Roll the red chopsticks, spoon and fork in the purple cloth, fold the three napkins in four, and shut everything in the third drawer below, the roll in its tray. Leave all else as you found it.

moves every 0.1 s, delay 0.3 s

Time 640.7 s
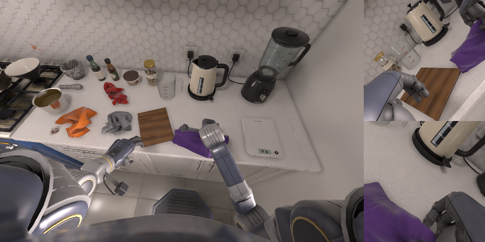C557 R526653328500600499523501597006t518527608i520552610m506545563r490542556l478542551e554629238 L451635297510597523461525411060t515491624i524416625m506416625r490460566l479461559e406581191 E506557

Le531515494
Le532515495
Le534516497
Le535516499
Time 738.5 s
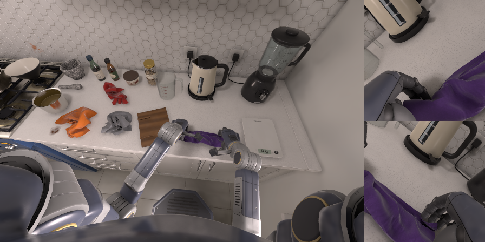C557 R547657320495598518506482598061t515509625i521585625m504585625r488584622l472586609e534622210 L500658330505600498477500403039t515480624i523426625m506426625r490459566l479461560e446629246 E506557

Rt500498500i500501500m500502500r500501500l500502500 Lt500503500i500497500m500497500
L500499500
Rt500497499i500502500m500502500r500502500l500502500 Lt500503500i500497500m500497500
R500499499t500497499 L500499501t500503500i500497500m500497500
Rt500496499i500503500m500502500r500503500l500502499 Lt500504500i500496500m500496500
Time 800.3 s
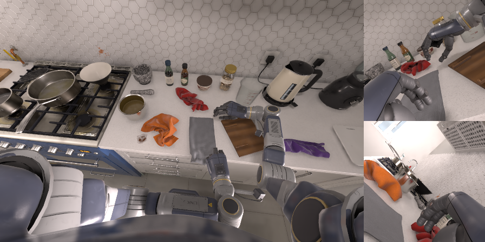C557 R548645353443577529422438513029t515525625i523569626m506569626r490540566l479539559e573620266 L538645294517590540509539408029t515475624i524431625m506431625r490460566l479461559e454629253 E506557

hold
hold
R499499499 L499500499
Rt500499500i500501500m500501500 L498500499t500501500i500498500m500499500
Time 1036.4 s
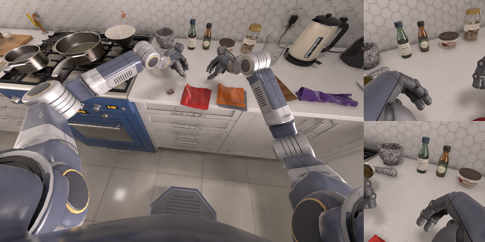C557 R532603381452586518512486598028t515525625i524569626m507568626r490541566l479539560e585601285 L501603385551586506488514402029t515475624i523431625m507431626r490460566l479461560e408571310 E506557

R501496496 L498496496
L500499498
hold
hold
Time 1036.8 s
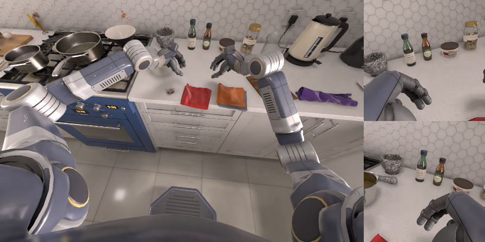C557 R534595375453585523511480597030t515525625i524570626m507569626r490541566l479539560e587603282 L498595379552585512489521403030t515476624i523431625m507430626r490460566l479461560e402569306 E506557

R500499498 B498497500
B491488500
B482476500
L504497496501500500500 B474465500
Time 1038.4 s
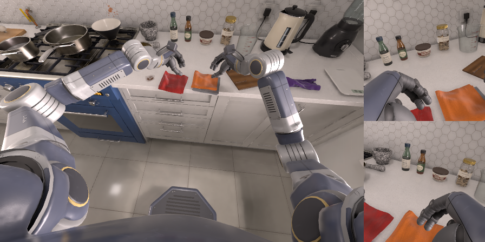C557 R533595375453585523511480597030t515525625i524570626m507569626r490541566l479539560e587603282 L497595380552585512489521403030t515476624i523431625m507430626r490460566l479461560e401569306 E506557

hold
hold
hold
L500500499
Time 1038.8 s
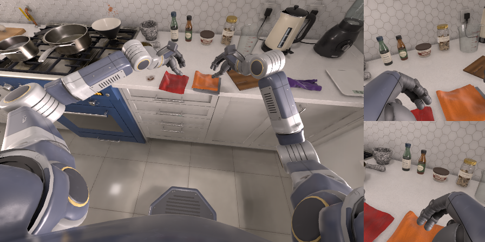C557 R534595375453585523511480597030t515525625i524570626m507569626r490541566l479539560e587603282 L498595379552585512489521403030t515476624i523431625m507430626r490460566l479461560e401569306 E506557

L500499498
L500498498
Re500501503 Le501501501
R500499499
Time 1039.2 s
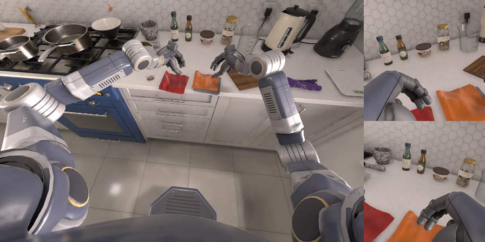C557 R534595375453585523511480597030t515525625i524570626m507569626r490541566l479539560e588603281 L498595379552585512489521403030t515476624i523431625m507430626r490460566l479461560e401569305 E506557

Re501503505 Le501504502
R500498499e502504506 Le501504503
Re502505507 Le501505503
Re501505507 Le501505503
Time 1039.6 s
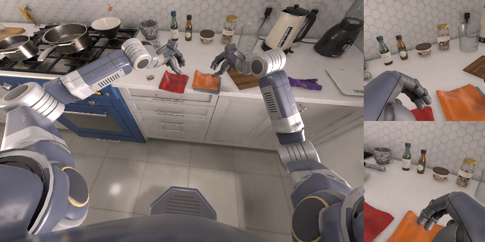C557 R534594375453585523511480597030t515525625i524570626m507569626r490541566l479539560e588602282 L497594379552585512489521403030t515476624i523431625m507430626r490460566l479461560e401568306 E506557

Re501505508 Le502506503
Re502506509 Le502507503
Re502506509 L500498499e502508503
Re501506509 Le502508503
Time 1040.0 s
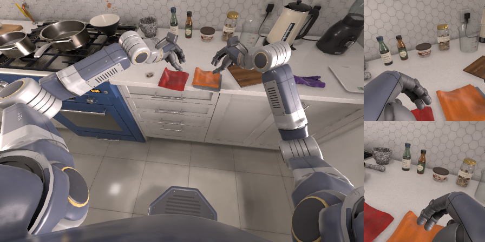C557 R534588375453585523511480597030t515525625i524570626m507569626r490541566l479539560e588599284 L497588379552585512489521403030t515476624i523431625m507430626r490460566l479461560e401565306 E506557

Re501506509 Le502508503
Re501506509 Le502509503
Re501506509 Le503509503
Re500506509 Le503509503
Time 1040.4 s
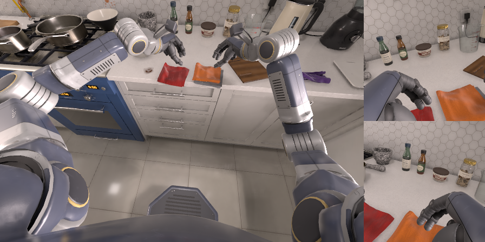C557 R534581375453585523511480597030t515525625i524570626m507569626r490541566l479539560e589594288 L498581379552585512489521403030t515476624i523431625m507430626r490460566l479461560e402560307 E506557

Re500506509 Le503510503
Re500506509 Le503510503
Re500506509 Le504510503
Re499505509 Le504510503
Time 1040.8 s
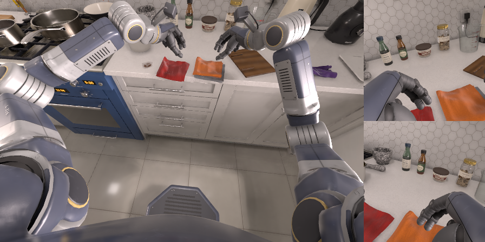C557 R534572375453585523511480597030t515525625i524570626m507569626r490541566l479539560e590589292 L497572379552585512489521403030t515476624i523431625m507430626r490460566l479461560e402555308 E506557

Re499505508 Le504510502
Re499505507 Le504510502
Re499505507 L500500499e504510502
Re499505507 Le505510502
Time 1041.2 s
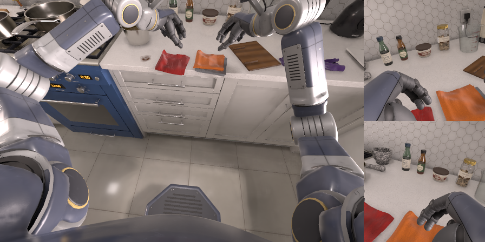C557 R534563375453585523511480597030t515525625i524570626m507569626r490541566l479539560e590582295 L498562379552585512489521403030t515476624i523431625m507430626r490460566l479461560e403550309 E506557

Re498505507 Le505511502
Re498505506 Le505511502
Re498504505 Le505509502
Re498504504 Le504507501
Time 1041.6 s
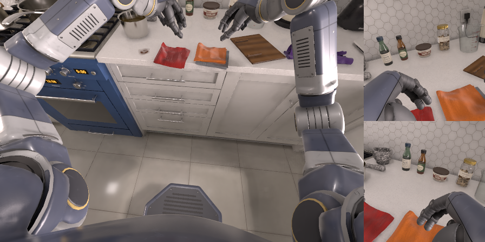C557 R534554375453585523511480597030t515525625i524570626m507569626r490541566l479539560e590575298 L498554379552585512489521403030t515476624i523431625m507430626r490460566l479461560e405545309 E506557

Re498503503 Le504506501
R500500499e499503502 Le503506501
Re500502501 L500500499
hold
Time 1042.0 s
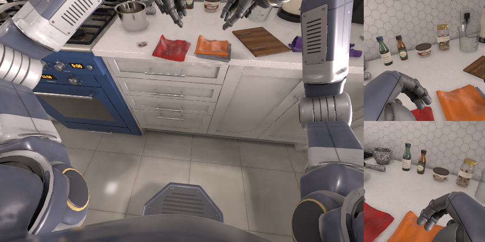C557 R534546375453585523511480597030t515525625i524570626m507569626r490541566l479539560e589569300 L498546379552585512489521403030t515476624i523431625m507430626r490460566l479461560e406541309 E506557

R500500498
Re499502501 Le501503501
hold
hold
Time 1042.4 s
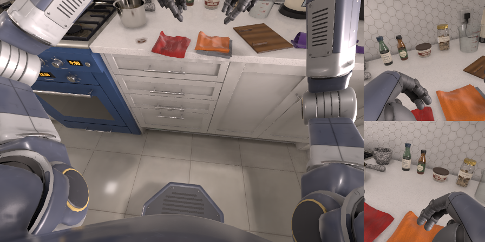C557 R534542375453585523511480597030t515525625i524570626m507569626r490541566l479539560e589566301 L498542379552585512489521403030t515476624i523431625m507430626r490460566l479461560e407539310 E506557

hold
R500500499
L500501498t500501500i500499500
L498504496501500501500
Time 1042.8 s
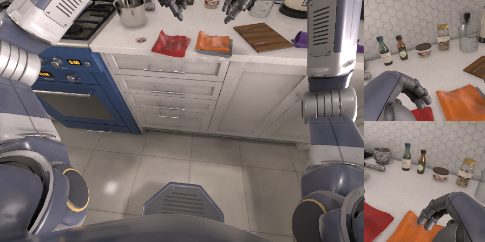C557 R534542375453585523511480597030t515525625i524570626m507569626r490541566l479539560e589565301 L498542379552585512489521403030t515476624i523431625m507430626r490460566l479461560e407539310 E506557

L495508493502499501500i500499500m500499500
L491515489504499502500i500499500
L487523484505499503500t501502500i500498500m500498500
L483530480507498504500i500499500e475515483
L481535477508498504500t500502500i500499500e473516479
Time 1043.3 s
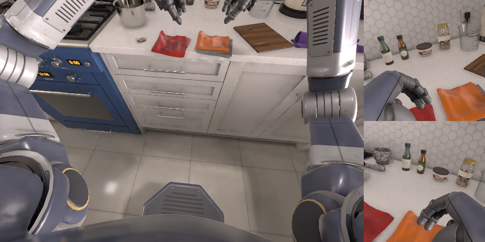C557 R534542375453585523511480597030t515525625i524570626m507569626r490541566l479539560e589566301 L496546377550585515489524403032t514476624i524430625m507430626r490460566l479461560e404541308 E506557

L480538475508498505500t500501500e475518478
L481539476508497505500e478522479
L483540479508497505500e481525481
L485541483507498505500
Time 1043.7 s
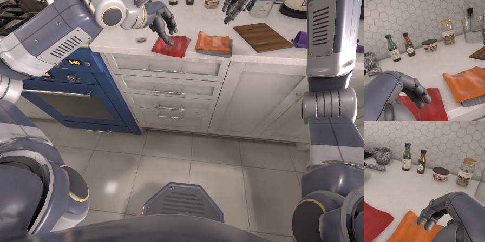C557 R534542375453585523511480597030t515525625i524570626m507569626r490541566l479539560e589566301 L488558369545586525490533406035t515478624i524428625m507428626r490460566l479461560e395546302 E506557

L487543488507498505500
L489545493506498504500e496539486
L491547497506498504500e499540486
L492548499506497504500e502542485
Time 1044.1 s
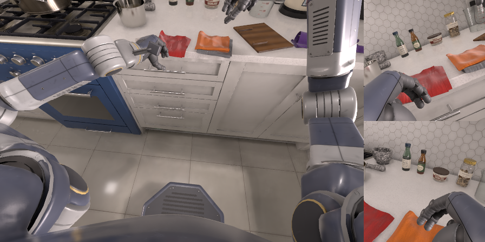C557 R534542375453585523511480597030t515525625i524570626m507569626r490541566l479539560e589566301 L480579361537585538491544411036t515478624i524428625m507428626r490460566l479461560e386561291 E506557

L493548500505497504500e505544483
L493547500505498504500e507543479
L493548500506498504500e508542475
L493548500506497503500e511541473
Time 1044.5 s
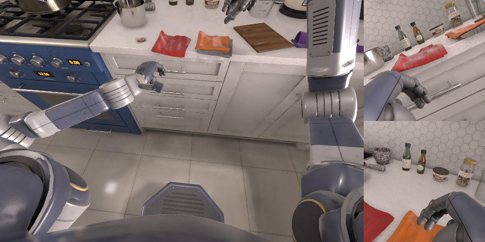C557 R534542375453585523511480597030t515525625i524570626m507569626r490541566l479539560e589566301 L477597361532583545492550414036t515479624i524428625m507428626r490460566l479461560e385575286 E506557

L493548501506497503500e514540472
L493548501506497504500
L495547504505497504500
L497546507505497504500
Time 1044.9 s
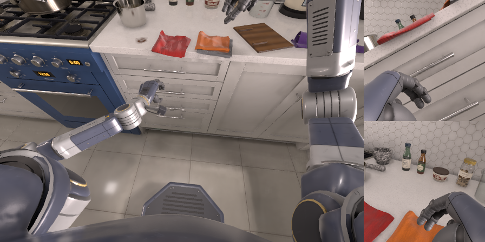C557 R534542375453585523511480597030t515525625i524570626m507569626r490541566l479539560e589566301 L474618362526581553493556418036t515479624i524428625m507428626r490460566l479461560e389594275 E506557

L500545512506497504500e532531482
L503544516506497504500e537529488
L505543518506496504500e541527493
L504543519505496504500e539521501
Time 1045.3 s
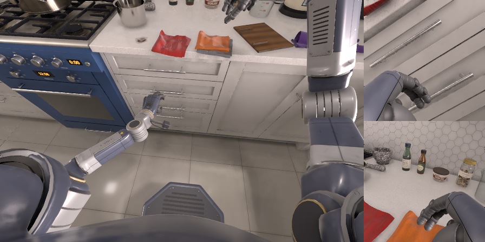C557 R534542375453585523511480597030t515525625i524570626m507569626r490541566l479539560e589565302 L472638365519577560493562422036t515479624i524428625m507428626r490460566l479461560e399610262 E506557

L504538517505497504500e528511512
L504532514505497503500e516503521
L503522511504498502500
L501512507
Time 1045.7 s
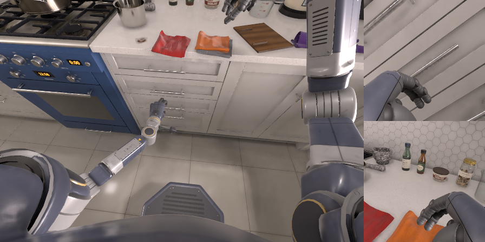C557 R534542375453585523511480597030t515525625i524570626m507569626r490541566l479539560e589566301 L473658373511574567493567427036t515479624i524428625m507428626r490460566l479461560e415621259 E506557

L500504503501499501500
L500500501
hold
hold
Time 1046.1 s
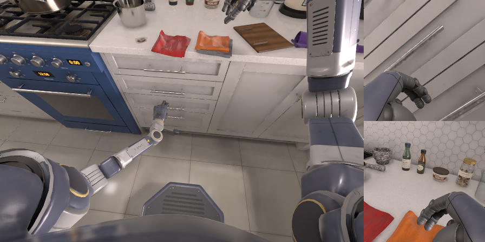C557 R534542375453585523511480597030t515525625i524570626m507570626r490541566l479539560e589566301 L474667377508571570492570429036t515479624i524428625m507428626r490460566l479461560e420622267 E506557

hold
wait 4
L500502503
L500505506t500499500m500501500
L500509510i500501500
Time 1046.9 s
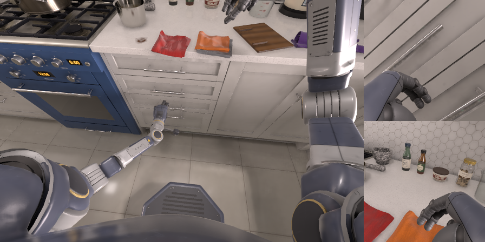C557 R534542375453585523511480597030t515525625i524570626m507569626r490541566l479539560e589566301 L474667377507571570492571429036t515479624i524428625m507428626r490460566l479461560e420622268 E506557

L501513513
L501514514t500494499i500503500m499503499r500500499l500500499
L501514514t500497500m500502500r499500500
L501513514501500500500t500495499i500502499m500503499r500500499
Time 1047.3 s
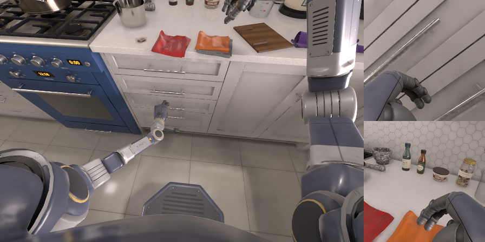C557 R534542375453585523511480597030t515525625i524570626m507569626r490541566l479539560e589566301 L474670381507571570492571429034t515478624i524428625m507429626r490460566l479461560e421621272 E506557

L501512513t500499500i500503500m500503500r500500501
L500507509t500495499i500503500m500503499r501500500
L500503504t501483495i499509498m499508497r500499498l500500498
Lt500499500i500501500m500501500r499500500l500500501
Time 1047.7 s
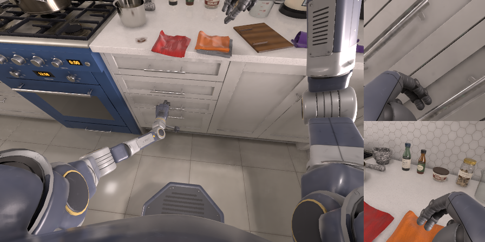C557 R534542375453585523511480597030t515525625i524570626m507569626r490541566l479539560e589566301 L475677388507570571492571430026t515473624i524432625m506432625r490460565l479461559e427617284 E506557

L500500499t501491498i499505499m500505499r500500499l500500499
Lt499509503i501497501m500497502r500500502l500500501
Lt500504502m500498501r500500501
Lt500495499i500503500m500503500r500500499l501500499
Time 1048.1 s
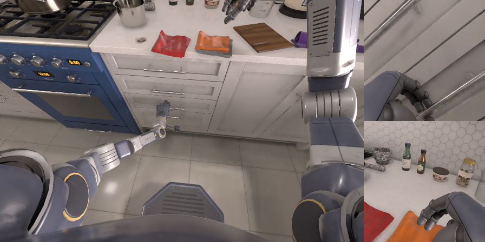C557 R534542375453585523511480597030t515525625i524570626m507569626r490541566l479539560e589566301 L475678390507570571493571430014t516466622i523437624m506437624r490460565l478461559e429617286 E506557

Lt502481494i499510498m500509497r500500497l501500497
Lt500502501i500501501m500501501r500500501l500500501
Lt499504501i500497501m500498501r500500502
Lt500497499i500499500m499500500r500499500l500500501
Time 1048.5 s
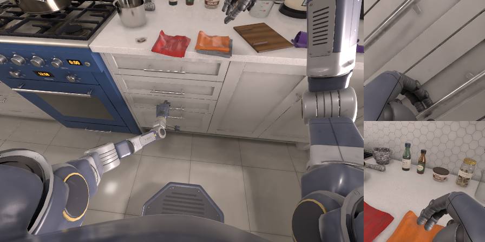C557 R534542375453585523511480597030t515525625i524570626m507569626r490541566l479539560e589566301 L475678389507570571493571430011t516464623i523438625m506438624r490460565l479461558e429617286 E506557

Lt502483494i499508497m500508497r500500497l501500497
Lt502481493i499510497m500509496r500500497l501500497
L500498500r500500497l501499497
Lt501490497i500502500m500502500r500500497l501499498
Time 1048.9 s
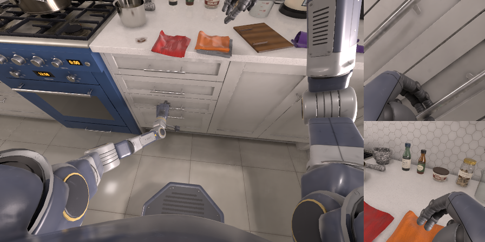C557 R534542375453585523511480597030t515525625i524570626m507569626r490541566l479539560e589566301 L475679389507570571492571430004t516461622i523442624m506442623r490459564l479461558e429617285 E506557

Lt500499500i500497501m500498502l500500498
Lt501491497i500501500m500501500r500500497l500500498
Lt502481492i499506498m499506497l500500498
Lt502482492i499506498m500505497r500499497l500499498
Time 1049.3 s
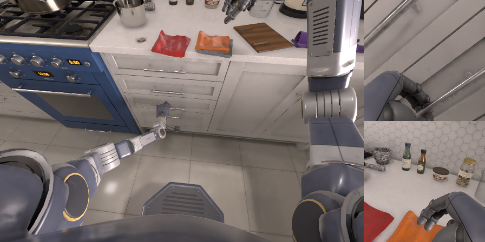C557 R534542375453585523511480597030t515525625i524570626m507569626r490541566l479539560e589566301 L475679389507571571492571430000t516459622i523446623m506446623r490460561l479460555e429617285 E506557

Lt504473486i498510496m499509495l500499498
Lt505469482i498512494m499511494
Lt505468481i498514493m499512493r499499499l500499499
Lm501511494
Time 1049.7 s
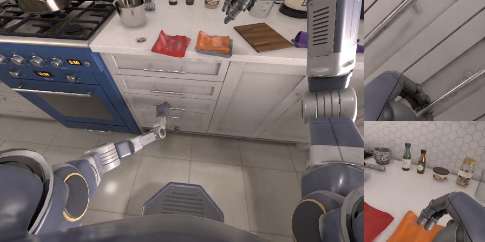C557 R534542375453585523511480597030t515525625i524570626m507569626r490541566l479539560e589566301 L475679389507571571492571430000t516458622i522447623m506447622r490459558l479459553e429617285 E506557

Lt505469482r500499499
Lt504468481i497513494m502509495r500499499
Lm502509495
Lt504467481i496514494
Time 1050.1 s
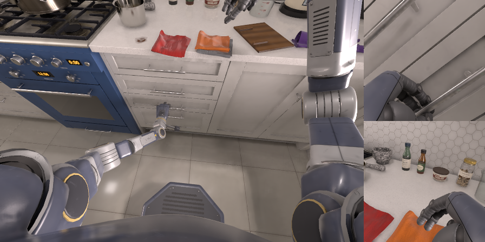C557 R534542375453585523511480597030t515525625i524570626m507569626r490541566l479539560e589565301 L475679389507571570492571430000t516456621i523448622m503451621r490458557l478458551e429616285 E506557

hold
Lt503466480i494514493m498509495
hold
Lt504465480i494513494m499511494
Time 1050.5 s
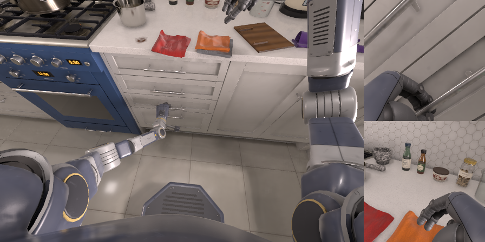C557 R534542374453585523511480597030t515525625i524570626m507569626r490541566l479539560e589565301 L475679389507570571493571430000t517457622i527449623m507451621r490457556l478458551e429616285 E506557

L499495497i498515493
L498495496501500499500
L499496494502500499500t507465479m500511492
L499497492503499500500m500512492
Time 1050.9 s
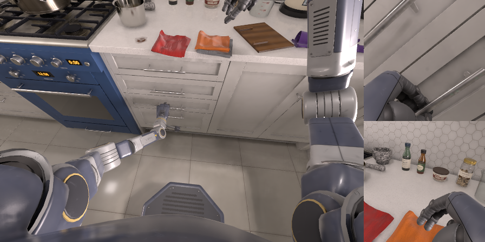C557 R534542374453585523511480597030t515525625i524570626m507569626r490541566l479539560e589565301 L475679389507570571492571430000t514456622i517448623m504451622r490457556l478458551e429616285 E506557

L499498489i502517492
L499498487
L499498484501500500500
L500498481t504466479m499513492
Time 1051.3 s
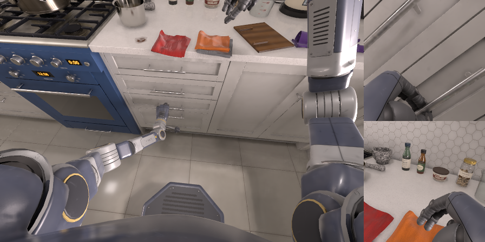C557 R534542374453585523511480597030t515525625i524570626m507569626r490541566l479539560e589565300 L475679388508568573493573432000t515456622i518447624m506451623r490457556l478458551e430617285 E506557

L500499478m499513492
L499500476499501500500
L499500475498501501500
L499500474498500501500
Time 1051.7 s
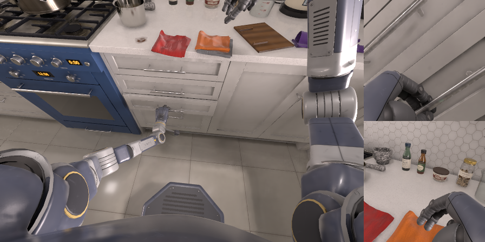C557 R534542374453585523511480597030t515525625i524570626m507569626r490541566l479539560e589565301 L474680383507567574494574433000t517455622i526448624m506452622r490457556l478458551e428618281 E506557

L499500474497500500500
L499501474497501500500
L500501473497501501500t504466479i493516492
L500501473497501501500
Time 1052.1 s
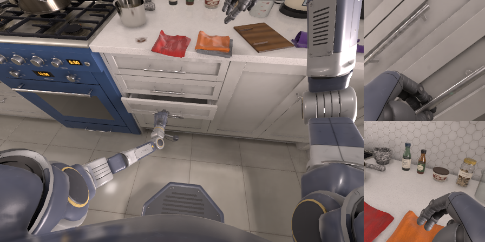C557 R534542375453585523511480597030t515525625i524570626m507569626r490541566l479539560e589566301 L473680375507568573494573432000t517454622i526448624m506452622r490457556l478458551e424621273 E506557

L500502474497501500500
L500502474497501500500
L500502474497500501500t504468480
L500502474497500501500
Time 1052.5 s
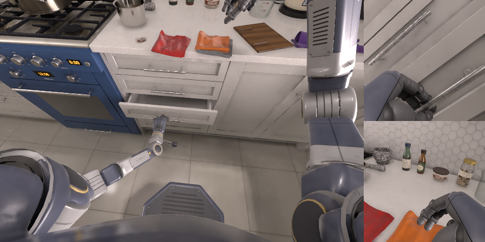C557 R534542375453585523511480597030t515525625i524570626m507569626r490541566l479539560e589566301 L472680364507571570493570429000t517452621i526447624m506452622r490457556l478458551e420623261 E506557

L500502475497501500500
L500502475497501500500
L500502475497501501500
L501502475497501501500
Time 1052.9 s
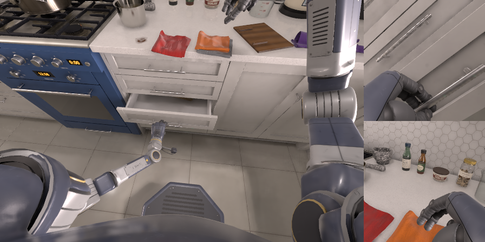C557 R534542375453585523511480597030t515525625i524570626m507569626r490541566l479539560e589566301 L471681355507573568493568427000t517451621i527446624m505453622r490457556l478458551e417623256 E506557

L501503475497501501500
L501503474497501501500
L500503474497501500500
L501503481
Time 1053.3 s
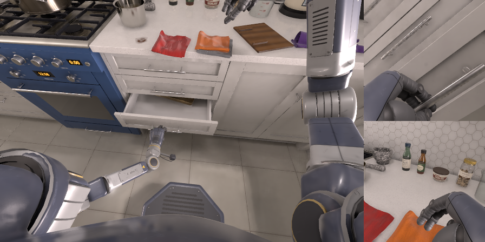C557 R534542375453585523511480597030t515525625i524570626m507570626r490541566l479539560e589566301 L470681346507575565493566425000t517450621i527446624m505453621r490457556l478458551e411620253 E506557

L502502490498501501500
Lt504474483
hold
hold
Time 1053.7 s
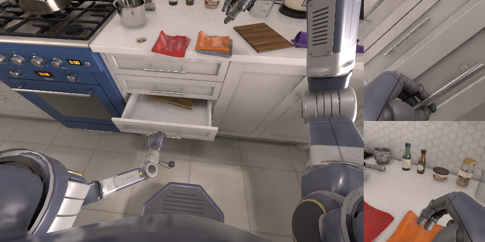C557 R534542375453585523511480597030t515525625i524570626m507569626r490541566l479539560e589566301 L469682338507577563493564423000t517447619i527447624m505457619r490457556l478458551e407618251 E506557

Le495495520
B498500500
B497500500
B495500500
